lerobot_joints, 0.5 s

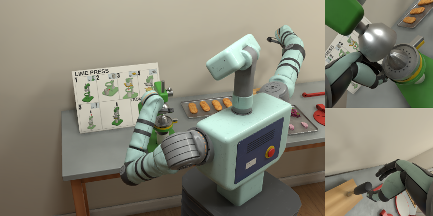R joints 86 89 -113 36 -101 67 -144, 391 -812 220, 0 0 -100, 8 -100 0, 40, tips 13 13 104, 18 66 105, 3 65 105. L joints 42 16 -27 116 66 -121 66, 461 35 143, 4 -3 -100, -89 46 -5, 8, tips 13 -30 104, 18 -50 105, 4 -51 105. Torso joints 310. Base. Camera -635 851 1103, 66 -52 -54, -62 -78 0
{"right_j1.pos": 86.0, "right_j2.pos": 89.5, "right_j3.pos": -112.7, "right_j4.pos": 36.3, "right_j5.pos": -100.9, "right_j6.pos": 67.0, "right_j7.pos": -143.6, "right_grip.pos": 49, "right_thumb_x.pos": 12.5, "right_thumb_y.pos": 13.3, "right_thumb_z.pos": 104.3, "right_index_x.pos": 17.7, "right_index_y.pos": 65.9, "right_index_z.pos": 105.0, "right_middle_x.pos": 3.4, "right_middle_y.pos": 65.5, "right_middle_z.pos": 105.4, "left_j1.pos": 41.6, "left_j2.pos": 16.5, "left_j3.pos": -27.4, "left_j4.pos": 116.1, "left_j5.pos": 65.8, "left_j6.pos": -120.9, "left_j7.pos": 66.3, "left_grip.pos": 10, "left_thumb_x.pos": 13.2, "left_thumb_y.pos": -30.2, "left_thumb_z.pos": 103.8, "left_index_x.pos": 18.3, "left_index_y.pos": -50.4, "left_index_z.pos": 105.0, "left_middle_x.pos": 3.9, "left_middle_y.pos": -50.9, "left_middle_z.pos": 104.5, "t1.pos": 309.6, "forward.pos": 0.0, "left.pos": 0.0, "turn_left.pos": 0.0}

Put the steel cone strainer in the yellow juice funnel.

{"right_j1.pos": 80.7, "right_j2.pos": 88.3, "right_j3.pos": -111.7, "right_j4.pos": 36.9, "right_j5.pos": -98.4, "right_j6.pos": 62.8, "right_j7.pos": -140.0, "right_grip.pos": 32, "right_thumb_x.pos": 12.5, "right_thumb_y.pos": 22.3, "right_thumb_z.pos": 104.3, "right_index_x.pos": 17.7, "right_index_y.pos": 57.9, "right_index_z.pos": 105.0, "right_middle_x.pos": 3.4, "right_middle_y.pos": 56.5, "right_middle_z.pos": 105.4, "left_j1.pos": 41.6, "left_j2.pos": 16.5, "left_j3.pos": -27.4, "left_j4.pos": 116.1, "left_j5.pos": 65.8, "left_j6.pos": -120.9, "left_j7.pos": 66.4, "left_grip.pos": 11, "left_thumb_x.pos": 13.1, "left_thumb_y.pos": -28.9, "left_thumb_z.pos": 103.9, "left_index_x.pos": 18.4, "left_index_y.pos": -51.5, "left_index_z.pos": 105.1, "left_middle_x.pos": 3.9, "left_middle_y.pos": -51.9, "left_middle_z.pos": 104.6, "t1.pos": 309.7, "forward.pos": 0.0, "left.pos": 0.0, "turn_left.pos": 0.0}
